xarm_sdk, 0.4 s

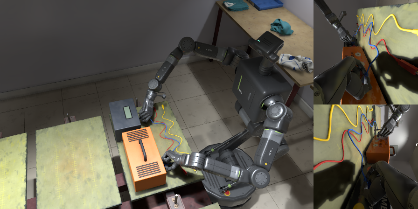R 657 -124 47, 70 2 -71, -3 100 0, 2, tips 19 35 106, 18 58 108, 6 45 63, -10 43 56, -22 42 51. L 603 223 49, 70 4 -71, -5 100 0, 2, tips 20 -35 106, 19 -58 108, 6 -46 62, -10 -43 56, -22 -42 51. Base. Camera 824 905 1286, -17 -66 -73, -97 25 1
right.set_servo_cartesian([657.2, -124.0, 47.5, 179.9, 44.4, -178.2])
right.set_gripper_position(17)
right.move_thumb(18.6, 35.0, 106.1)
right.move_index(18.4, 58.5, 107.6)
right.move_middle(6.2, 45.4, 63.0)
right.move_ring(-9.9, 42.9, 55.5)
right.move_little(-22.3, 42.3, 50.7)
left.set_servo_cartesian([603.0, 223.1, 48.5, 179.7, 44.5, -177.4])
left.set_gripper_position(16)
left.move_thumb(20.0, -35.1, 106.3)
left.move_index(18.8, -58.1, 108.2)
left.move_middle(6.3, -45.6, 62.2)
left.move_ring(-10.0, -43.5, 55.8)
left.move_little(-22.1, -42.4, 50.8)
base.move(0.0, 0.0, 0.0)

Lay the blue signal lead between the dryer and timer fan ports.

right.set_servo_cartesian([661.1, -124.9, 46.4, 180.1, 44.5, -178.5])
right.set_gripper_position(37)
right.move_thumb(18.5, 32.9, 106.1)
right.move_index(18.3, 60.3, 107.7)
right.move_middle(6.2, 45.3, 63.1)
right.move_ring(-10.2, 43.3, 55.8)
right.move_little(-21.9, 42.3, 50.8)
left.set_servo_cartesian([606.4, 226.1, 47.6, 179.6, 44.7, -177.2])
left.set_gripper_position(36)
left.move_thumb(19.5, -32.9, 106.4)
left.move_index(18.4, -59.0, 108.2)
left.move_middle(6.3, -45.6, 62.1)
left.move_ring(-10.1, -43.7, 55.7)
left.move_little(-21.7, -42.4, 50.9)
base.move(0.5, 0.0, 0.0)
